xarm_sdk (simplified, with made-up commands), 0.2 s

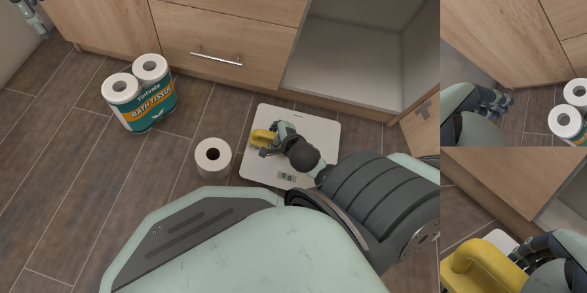R 335 -335 91, 30 13 -95, 76 -64 15, 41, tips 13 13 104, 18 66 105, 3 66 106, -10 67 102. L 524 52 523, -8 -16 -98, -100 3 7, 81, tips 13 10 103, 18 -89 104, 3 -89 105, -11 -90 102. Camera 105 -30 764, 37 -20 -91, -47 -88 0
right.set_servo_cartesian([334.8, -335.3, 91.3, 170.8, -16.4, 52.6])
right.set_gripper_position(428)
right.move_thumb(12.6, 12.8, 104.3)
right.move_index(17.6, 66.1, 105.5)
right.move_middle(3.5, 65.9, 105.6)
right.move_ring(-10.4, 67.2, 102.3)
left.set_servo_cartesian([524.1, 51.6, 523.2, 175.6, -9.3, -90.8])
left.set_gripper_position(850)
left.move_thumb(12.6, 10.3, 103.3)
left.move_index(17.8, -89.0, 104.3)
left.move_middle(3.4, -89.5, 105.3)
left.move_ring(-10.6, -90.1, 102.1)

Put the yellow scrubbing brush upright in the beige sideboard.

right.set_servo_cartesian([334.7, -335.3, 91.3, 170.8, -16.4, 52.6])
right.set_gripper_position(321)
right.move_thumb(12.6, 18.0, 104.2)
right.move_index(17.6, 61.4, 104.7)
right.move_middle(3.5, 60.3, 104.7)
right.move_ring(-10.4, 62.5, 102.3)
left.set_servo_cartesian([524.1, 51.5, 523.3, 175.6, -9.3, -90.8])
